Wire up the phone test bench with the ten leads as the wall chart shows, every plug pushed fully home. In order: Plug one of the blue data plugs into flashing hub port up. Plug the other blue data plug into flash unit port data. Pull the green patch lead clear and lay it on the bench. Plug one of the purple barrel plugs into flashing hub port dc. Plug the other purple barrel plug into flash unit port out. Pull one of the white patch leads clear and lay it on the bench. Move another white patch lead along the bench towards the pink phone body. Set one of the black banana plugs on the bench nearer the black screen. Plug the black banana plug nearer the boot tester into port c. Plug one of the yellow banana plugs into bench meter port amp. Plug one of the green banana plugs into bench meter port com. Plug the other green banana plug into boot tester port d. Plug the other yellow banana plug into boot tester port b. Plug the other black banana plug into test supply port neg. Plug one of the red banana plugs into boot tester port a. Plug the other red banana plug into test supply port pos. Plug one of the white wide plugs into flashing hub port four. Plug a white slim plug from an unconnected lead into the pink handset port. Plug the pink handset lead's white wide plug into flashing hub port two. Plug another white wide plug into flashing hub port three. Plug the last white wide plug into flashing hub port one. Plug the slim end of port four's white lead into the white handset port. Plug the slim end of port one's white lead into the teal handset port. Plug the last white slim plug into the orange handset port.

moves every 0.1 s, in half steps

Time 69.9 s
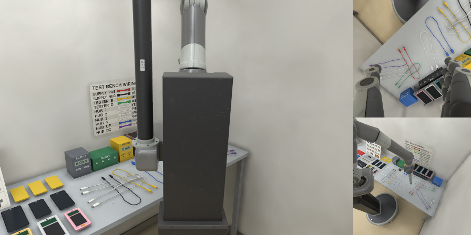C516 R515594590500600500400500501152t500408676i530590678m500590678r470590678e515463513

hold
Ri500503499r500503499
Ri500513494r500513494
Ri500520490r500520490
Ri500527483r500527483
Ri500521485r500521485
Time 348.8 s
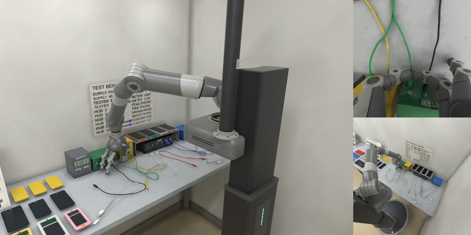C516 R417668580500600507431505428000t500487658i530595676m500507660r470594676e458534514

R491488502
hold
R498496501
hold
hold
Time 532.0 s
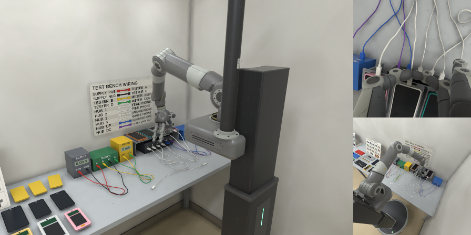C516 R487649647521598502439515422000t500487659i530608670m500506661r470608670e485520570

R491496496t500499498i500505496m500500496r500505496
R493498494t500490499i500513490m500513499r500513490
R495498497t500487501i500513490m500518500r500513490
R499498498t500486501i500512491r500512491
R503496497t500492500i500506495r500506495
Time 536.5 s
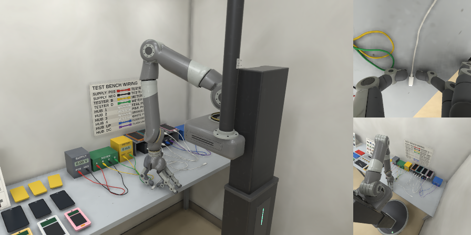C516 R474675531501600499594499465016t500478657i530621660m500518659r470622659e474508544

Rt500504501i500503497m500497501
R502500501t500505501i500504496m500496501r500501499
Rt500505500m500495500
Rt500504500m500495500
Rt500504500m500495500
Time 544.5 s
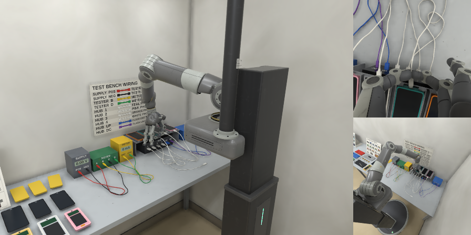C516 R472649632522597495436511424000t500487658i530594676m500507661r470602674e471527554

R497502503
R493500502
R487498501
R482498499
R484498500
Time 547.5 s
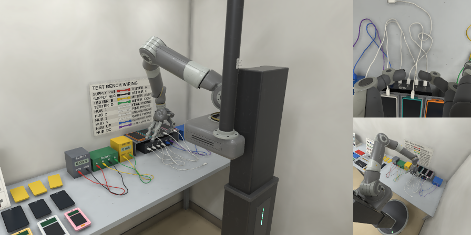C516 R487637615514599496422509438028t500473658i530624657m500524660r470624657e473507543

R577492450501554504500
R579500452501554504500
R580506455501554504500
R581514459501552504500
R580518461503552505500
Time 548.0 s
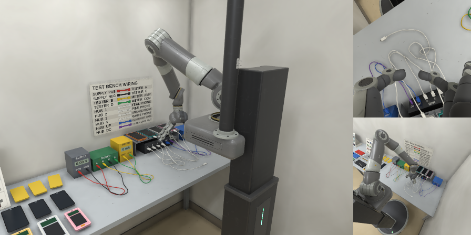C516 R509639603506600493401505485028t500473658i530624657m500524660r470624657e479498544

R580520461503554503500
R580520461503554503500
R580524463503552503500
R577530464505552503500
R571542467506554502500
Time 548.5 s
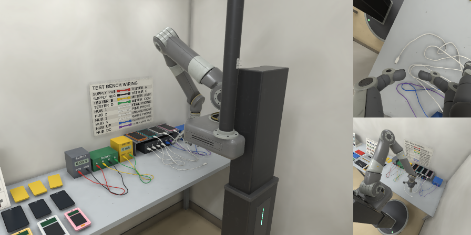C516 R530646592499600496407501537027t500473658i530624657m500524660r470624657e488496555

R563554471504552501500
R549562478504546501500
R536560487504538499500
R523548491504526499500
R512534493502514501500e496538522
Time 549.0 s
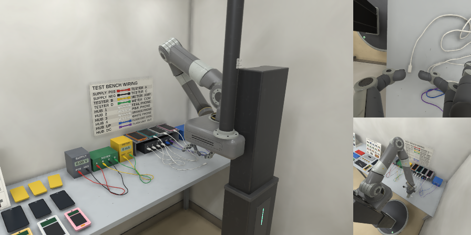C516 R541661588499600500426499567027t500473658i530624657m500524660r470624657e493507571

R507518498e497524512
R502506501
hold
hold
R498512499t500504500m500496500
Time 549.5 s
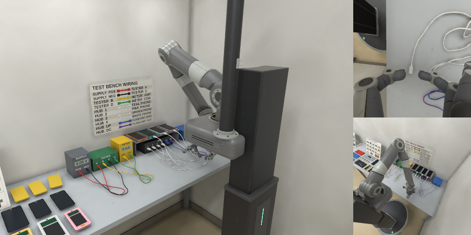C516 R542663587499600500427499569027t500473658i530624657m500524660r470624657e492510573

R499526498502500501500t500505500m500495500
R499538498t500500501m500499500
R499544498502498499500t500501500i500499501m500497499r500498502
R499540498t500502500i500500499m500498500r500501500
R499530498500500500500t500500499i500499500m500498499r500500501e490534506
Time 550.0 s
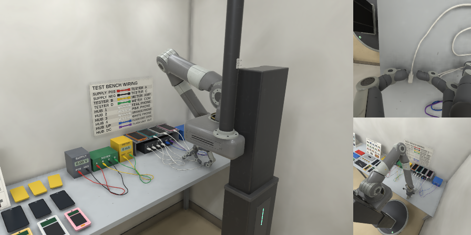C516 R541674587499600502427498568019t500477658i530623658m500519660r470625657e490521576

R501516498t500503498i500497503m500495498r500497503
Rt500501500i500501499m500499500r500500499
Rt500502500i500498502m500497500r500498501
Rt500501501i500501499m500502502r500502498
Rt500503501m500497501
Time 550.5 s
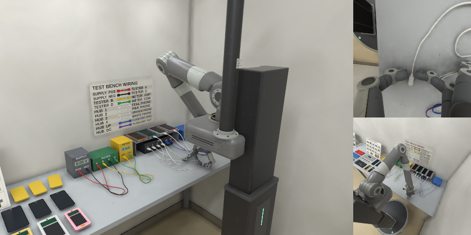C516 R541675587499600501427498568015t500479657i530621661m500517660r470623658e489523576

R499500502t500504501m500496501
Rt500505500m500495500
Rt500504500m500495500
Rt500504500m500495500
Rt500504500m500495500
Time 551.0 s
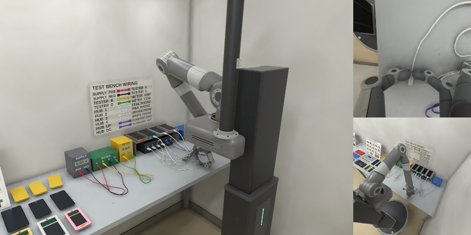C516 R541675587499600501427498568002t500485658i530623659m500510660r470625657e489523576

Rt500504500m500496500
Rt500504500
Rt500500499m500498499
Rt500501498i500500499m500496497r500497503
Ri500497502m500495497r500493506
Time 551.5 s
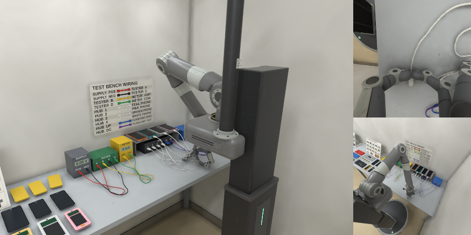C516 R541675587499600501427498568000t500487657i530622659m500508660r470624657e489523576

Rt500502499i500495504m500495498r500493506
Ri500495504m500495498r500492506
Rt500503499i500495504m500495497r500492506
Rt500504498i500494504m500494496r500492506
Ri500494504m500493496r500492505
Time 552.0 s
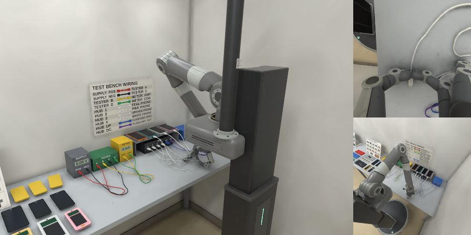C516 R541675587498600502427497568000t500486657i530614666m500507660r470614666e490523576

Rt500505498i500494504r500492505
R503496497r500492505
R503490497r500492505
R501482496i500498501m500492496r500492505
R501474498r500492505
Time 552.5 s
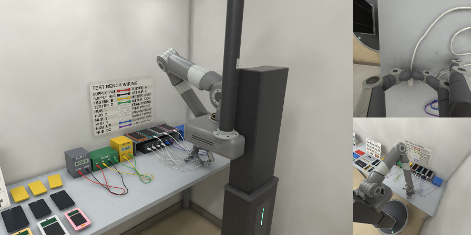C516 R541672587498600502427498568000t500487658i530604673m500507660r470603672e490520575

R500468500r500493504
R500468500
R500474500e501476488
R500482500
R500490500
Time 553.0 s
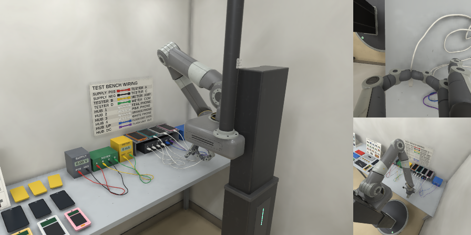C516 R541665587499600502427498568000t500487658i530602674m500507660r470598675e491512572

hold
hold
hold
R493486504500496500500t500506497i500507496m500490494
R485472509500490500500t500509495m500486491
R477454510498480499500
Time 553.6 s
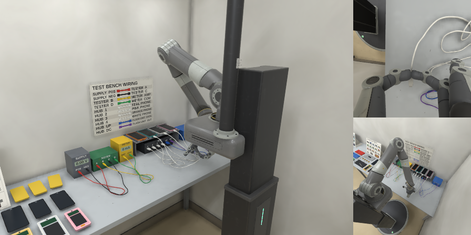C516 R540661588499600502425498566000t500487658i530605672m500507660r470598675e491508570

R466440512498472501500i500503498r500499500e498442452
R454430511498464501500m500485491e492436434
R443426506496458499500r500499500
R433430497496456499500r500498501
R427438487496456499500
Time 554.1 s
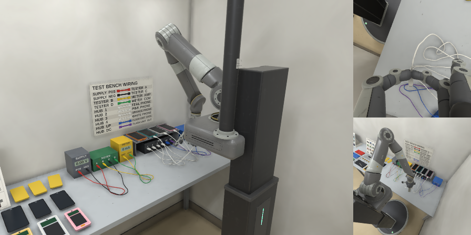C516 R526642590498600498406499535000t500487658i530606672m500507661r470596676e490491552

R421444479496454499500
R418450475496454499500
R413458477496456499500
R409466485497456497500
R405480498497456497500
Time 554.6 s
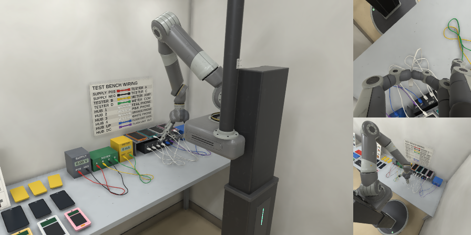C516 R503629584501600495400501492000t500487658i530606672m500507661r470595677e487482529

R402496510496456499500
R407512523496456499500
R410524535497456497500
R419534543497456497500
R427542549498456499500
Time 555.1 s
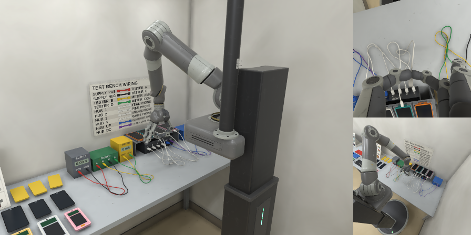C516 R480632590507600494411503455000t500487658i530606672m500507661r470595677e477493528

R437548558498458499500
R446552565498460499500
R450548566500470500500
R453538560502484501500
R464524544501494502500
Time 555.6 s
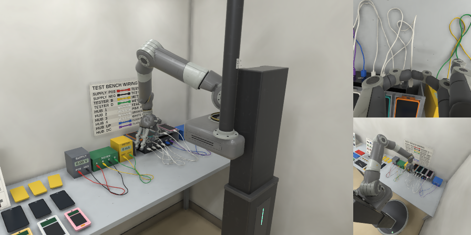C516 R462646608511599495433504426000t500487658i530606672m500507661r470595677e470512540

R474514528501498502500
R486506515
hold
hold
hold
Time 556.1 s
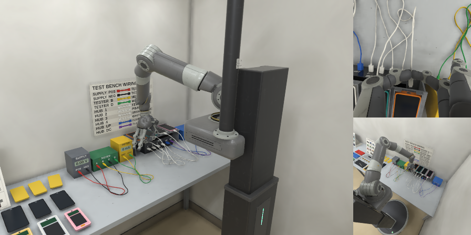C516 R458648612510599495433503425000t500487658i530606672m500507661r470595677e469515543

R496498507492502506500
R492498514483504508500
R493498519482504508500
R492500514484502506500
R492500508491502504500
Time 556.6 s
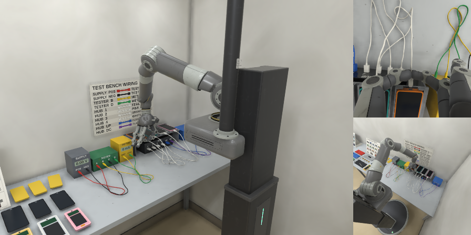C516 R457648615505599484432492427000t500487658i530606672m500507661r470595677e474517553

R494502507
R497502503499500502500
R498500501
R499498502
hold
hold
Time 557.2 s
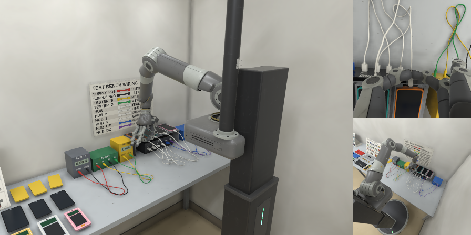C516 R455648616504598482432489428000t500487658i530606672m500507661r470595677e474518555

R500502500
R498502501501500498500
hold
R498502501
R497502503
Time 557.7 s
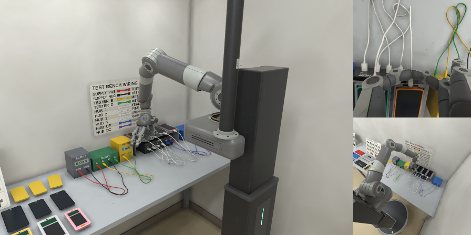C516 R455649617504598482432490428000t500487658i530606672m500506661r470595677e474519555

R495500505
R491498504
R486498505
R487498503
hold
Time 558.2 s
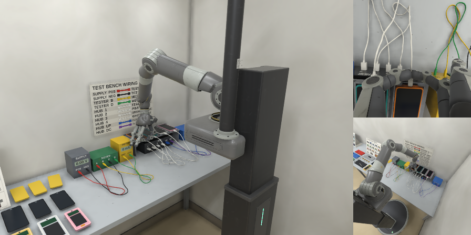C516 R454648617505598482432490428000t500487658i530606672m500506661r470595677e474520555

R491498504
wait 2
R490500506501498502500
R488500507503494505500
R486498507503494505500
R483498508503494503500
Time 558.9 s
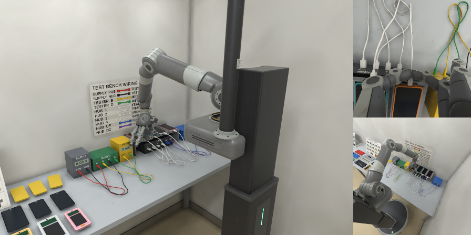C516 R453648617503598483434489426000t500487658i530606672m500506661r470595677e474520555

R483496508
R482496508501498502500
R479496509t500510494m500485490
R479496511
hold
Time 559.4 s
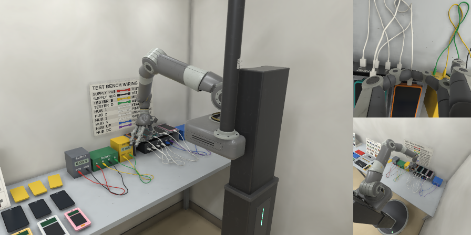C516 R453648617503599483435490425000t500487659i530606672m500506661r470595677e474520555

hold
R487498503t500508495i500504497m500488492r500503498
R495498497t500500498i500510493m500500496r500514492
R497498495t500490499i500517487m500513499r500517491
Rt500487501i500514489m500518500r500521486
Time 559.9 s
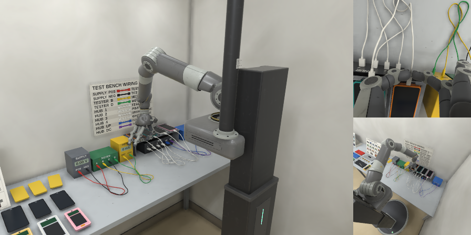C516 R453648617502599484435489425001t500484658i530613666m500509659r470606670e474518554

R499498498t500486501i500507494m500516501r500517488
R505496497t500493500i500505496r500512490
R510482492m500503500
R517466490
R529444491502502501500i500505496r500503497
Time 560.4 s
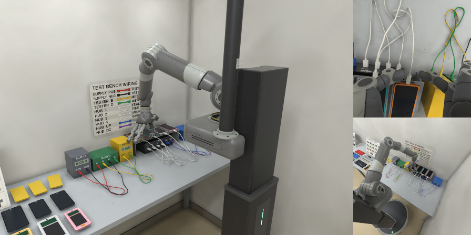C516 R455643615502599484435490425028t500473658i530621660m500524660r470619662e474514552

R540430498506506500500t500501500r500503497
R543434517508508500500r500503497
R542446544508508500500
R539462580508508500500r500503497
R535476604510510501500r500503497
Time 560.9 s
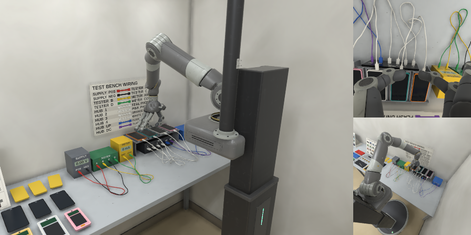C516 R467627628501600493430495429027t500474658i530624657m500524660r470617664e480503550

R530486609512510501500
R521492596512508501500r500505496
R510496573508506500500
R504498549r500506495
R502500523r500505496
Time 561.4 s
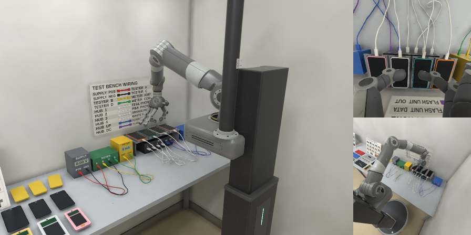C516 R471626648500600499426499433027t500473658i530624657m500524660r470620661e483510562

Rr500505496
R498500499
R498500499502500499500
Rr500502498
hold
